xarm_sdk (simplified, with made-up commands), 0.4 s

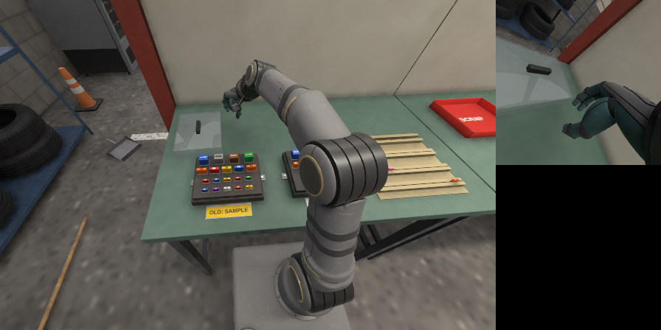R 568 158 112, 14 3 -99, 81 57 13, 34, tips 12 16 105, 21 63 105, 5 63 105. Base. Camera 15 153 505, 62 -5 -78, -8 -100 0
arm.set_servo_cartesian([567.8, 157.6, 112.3, 172.4, 3.4, 124.5])
arm.set_gripper_position(363)
arm.move_thumb(12.2, 15.6, 104.7)
arm.move_index(20.5, 62.7, 104.9)
arm.move_middle(5.2, 62.6, 105.1)
base.move(0.0, 0.0, 0.0)

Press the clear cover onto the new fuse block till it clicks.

arm.set_servo_cartesian([569.2, 210.6, 112.7, 172.2, 5.7, 144.8])
arm.set_gripper_position(366)
arm.move_thumb(12.2, 15.7, 104.7)
arm.move_index(20.5, 63.0, 105.0)
arm.move_middle(5.3, 62.7, 105.0)
base.move(0.0, -0.1, 0.0)
